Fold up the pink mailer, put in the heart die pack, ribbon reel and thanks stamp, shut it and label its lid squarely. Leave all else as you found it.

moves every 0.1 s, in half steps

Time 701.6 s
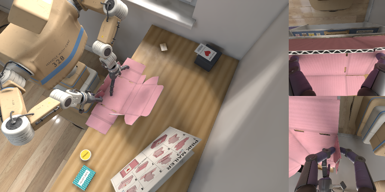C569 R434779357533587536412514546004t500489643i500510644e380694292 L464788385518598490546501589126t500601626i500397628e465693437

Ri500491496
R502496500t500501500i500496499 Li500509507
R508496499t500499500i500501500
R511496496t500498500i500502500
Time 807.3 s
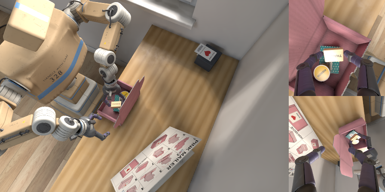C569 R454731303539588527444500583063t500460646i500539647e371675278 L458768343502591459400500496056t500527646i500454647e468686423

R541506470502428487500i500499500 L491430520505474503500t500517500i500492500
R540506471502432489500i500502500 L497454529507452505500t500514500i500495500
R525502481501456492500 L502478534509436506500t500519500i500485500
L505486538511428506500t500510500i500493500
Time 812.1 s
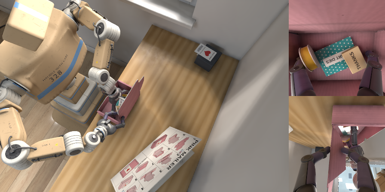C569 R467754322540563566414500552025t500477645i500518644e382703270 L467784347521597488453499412126t500584640i500416641e457693404

R514498520t500512496i500485494
R508496511t500512497i500487496
R505496507t500512497i500489497
R505496507t500512497i500488496
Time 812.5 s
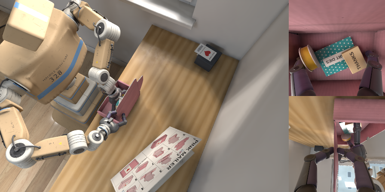C569 R470754325540562568414500550002t500488642i500506642e384703272 L468784347521597488453499412126t500584641i500416641e457693405

R507496507500500500500t500513495i500485493
R507496507t500515494i500482491
Ri500480490
Rt500516493i500479489
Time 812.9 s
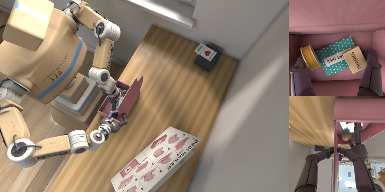C569 R471754325540562568414500550001t500489643i500506643e385703272 L468784347521597488453499412126t500581642i500418641e457693405

Ri500478488
Rt500513495i500483492
R498498502t500504498i500494497 Lt500490504i500516506
R494498499t500499500i500501500 Lt500491504
R491498497t500497500i500503500 Li500515506
R489498494t500500499i500500499 Li500514506
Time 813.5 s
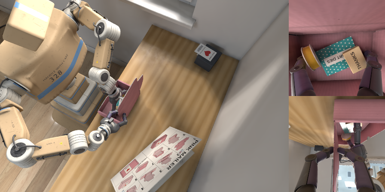C569 R471754325540561568413500550007t500485644i500509643e384704272 L468784347522597488453499412126t500582642i500418641e457693404

R486498488498502500500t500500499i500501499 Lt500492504
R481498485494504503500t500496499i500506500 Li500512505
R472494477489506508500t500480501i500523502 Lt500493503
R462490468484508511500t500488501i500517503 Li500510505
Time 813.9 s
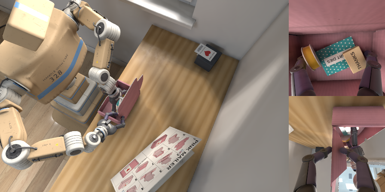C569 R467754321540565565415500552026t500476645i500518644e381702270 L468784347521597488453499412126t500582642i500418642e457693405

R453482453475510517500t500482501i500523502 Lt500494502i500509504
R450480446469512522500t500486501i500518501
R467482463476508516500i500513500 Lt500495503i500508504
R487492486489504508500i500506500 Lt500495503i500509504
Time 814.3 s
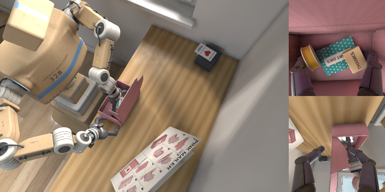C569 R459751312537578551419501558066t500458646i500540647e376692270 L468784347522597488453499412126t500582641i500418642e457693404

Lt500494503
hold
Lt500496502i500507503
L497512505t500495502
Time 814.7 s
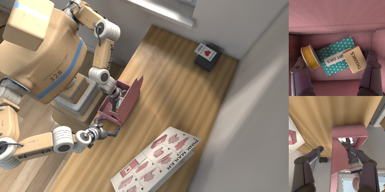C569 R458751311536580549419500559071t500456646i500544647e376692271 L468784347521597488453499412126t500582642i500418642e457693404

L493496505502500500500t500494503i500509504
L489478506502498500500t500492503i500513505
L487462504t500487505i500520507
L485452505t500487504i500522506
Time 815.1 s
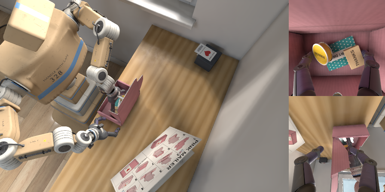C569 R458751311536580549419500559071t500456646i500544647e376692271 L466779347522597489454500411121t500571646i500433647e456691405

L486460502t500503500i500494499
L492472499i500487497
hold
L498496502
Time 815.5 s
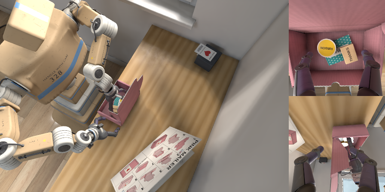C569 R458751311536580549419500559071t500456646i500544647e376692270 L465775347522597489454500411126t500576645i500425646e454687405

hold
hold
R496496503 L496496503
R496498503 L494496501
Le508518497
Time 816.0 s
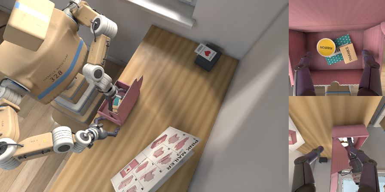C569 R458751311536580549419500559071t500456646i500544647e376692270 L464775346522597489454500411126t500576645i500424646e454687405

L498498502t500496501i500503501e514526498
L498496502t500495501i500504501e510520498
L495490497
L493490497t500497501i500506502e497510492
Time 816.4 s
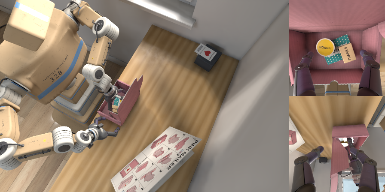C569 R458751311536580549419500559071t500456646i500544647e376692270 L464774345522597489454500411126t500571646i500428647e455690404

Lt500501500i500501500e503516495
L498498502t500496500i500504500e508522497
R499496504 L498500498t500495501i500507502
L495500497t500497500i500503500
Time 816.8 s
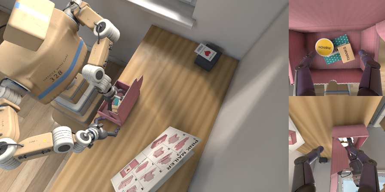C569 R458751311536580549419500559071t500456646i500544647e376692270 L463774345522597489454500411116t500567647i500434648e456693404

L495498497t500494501i500511502
Lt500500499i500499498e503518495
L498498502t500496501i500506501
L498500500t500498499i500499498e503524493
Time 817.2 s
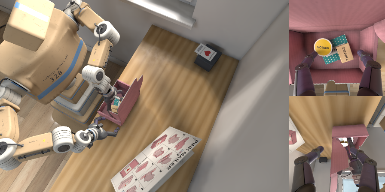C569 R458751311536580549419500559071t500456646i500544647e376692270 L463774344522597489454500411108t500564647i500439648e456695403

L495500497t500493501i500511501e496518490
L496498499t500502499i500497499
Lt500501499i500497499
Lt500502499i500495499
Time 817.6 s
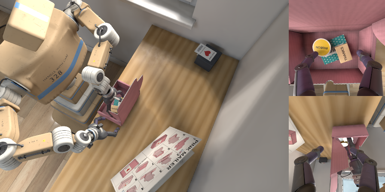C569 R458751311536580549419500559071t500456646i500544647e376692270 L463774343522597489454500411106t500562646i500439647e456697402

Li500498499
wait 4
L501498504
L503496506
hold
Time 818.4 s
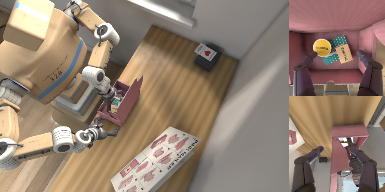C569 R458751311536580549419500559071t500456646i500544647e376692270 L463774344522597489454500411108t500563646i500438647e456697402

hold
hold
R470496493489486498500t500496500i500504500 L488472524t500503500i500497500e508470521
R445492487479472494500t500494500i500506500 L478444549t500505500i500495500e511438539
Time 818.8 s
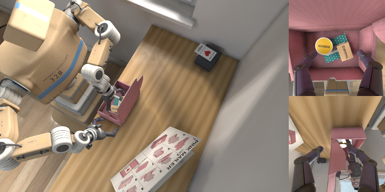C569 R454751309534582547416504554076t500453646i500546647e374691270 L462771346522597489454500411112t500565646i500436647e456695403

R433490500467456487500t500493500i500507500 L479424565e508414555
R436494519458442483500i500506500 L488424571500500500500t500501500i500499500e501408563
R445496532454436482500t500494500i500507500 L506434580e503414577
R454498537454436484500i500505500 L524448589t500497500i500502500e507424588
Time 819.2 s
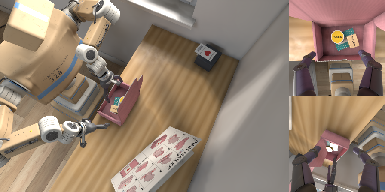C569 R442750312528590534404526512091t500446646i500554647e368684271 L461757361522597488454500411116t500567646i500434646e458677417

R469500544457436487500t500494500i500506500 L537466595t500498500e510440594
R485502553457436489500 L542476598501498504500t500497500e521462596
R504504566458436493500t500494500i500506500 L545478592499492506500t500495501i500508502e529486594
R520506578457436495500i500504500 L547476581496484511500t500497500i500505500e532500590
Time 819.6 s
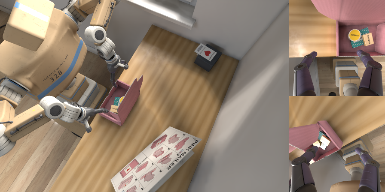C569 R440752323523596518413528460104t500439647i500560647e375675280 L470752379520597488457497410106t500562647i500439647e462668437

R536510587455436498500t500495500i500505500 L548470565491474518500t500497500i500504500e529508584
R545510592457438499500t500496500i500504500 L547466547488464524500t500493499i500502499
R547512591458438501500t500496500i500505500 L548464528483454531500t500498500i500504500
R546518589460442501500t500497500 L547460516480446538500t500494500i500509500
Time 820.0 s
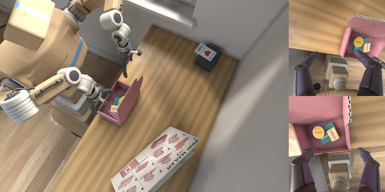C569 R449755341519598496441508420115t500434646i500566647e393667307 L480745388505598480486481403097t500557646i500443647e467670454

R550536575471460499500 L548460508480442538500t500493500i500505500
R550548556486478498500i500501500 L545460504480442538500t500491500i500504500
R531538529495490497500 L542464499484444535500t500494500i500504500
L538468495486448533500t500494500i500504500
